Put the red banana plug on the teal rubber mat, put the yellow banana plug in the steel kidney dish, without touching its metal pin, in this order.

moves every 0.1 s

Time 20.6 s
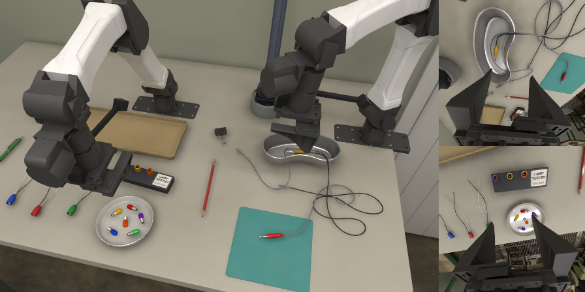C548 R439651369501600503597499478075 L547650391489599502479500402075

done
